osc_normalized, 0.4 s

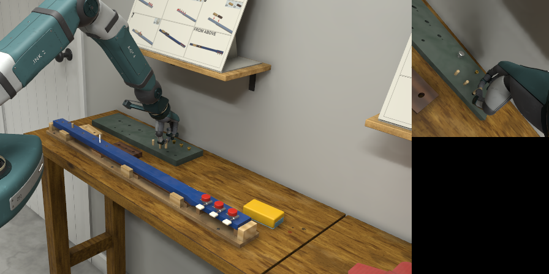R 407 547 917, 0 0 -100, 55 83 0, 0, tips 18 36 106, 19 55 108, 6 44 65. Base. Camera 486 -856 1547, 3 92 -39, 100 -1 5

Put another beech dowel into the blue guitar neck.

[-0.453, 0.085, 0.107, 0.003, -0.004, 0.172, 0.99, 0.000, 0.000, 0.000, 0.000, 0.000, 0.000, 0.000, 0.007, -0.015, 0.000, 0.000, 0.000]
